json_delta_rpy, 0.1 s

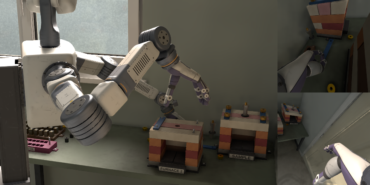R 420 -381 491, 0 0 -100, 100 0 0, 96, tips 15 -12 123, 21 106 124, 4 106 125, -13 107 122, -28 104 102. L 682 310 46, -14 -37 -92, -96 -17 21, 0, tips 33 -78 95, 29 -110 121, 5 -40 64, -9 -38 59, -22 -37 54. Base. Camera -40 -1502 896, 26 92 -30, 96 -27 0

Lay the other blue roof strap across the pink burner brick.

{"left": {"position": {"x": -0.1, "y": -0.6, "z": -5.2}}}
